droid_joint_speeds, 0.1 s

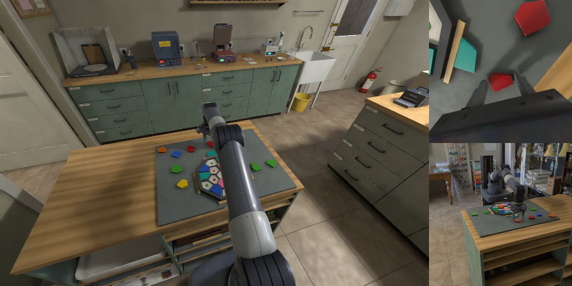R joints 6 74 23 0 82 -139, 730 -63 882, 0 1 -100, 73 69 1, 60. Torso joints 499. Base. Camera 22 129 1532, 71 -22 -66, -29 -96 0

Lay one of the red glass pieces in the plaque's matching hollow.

[0.00, -0.05, 0.10, -0.01, -0.09, 0.00, 0.45, 0.000, 0.000, 0.000, 0.00]
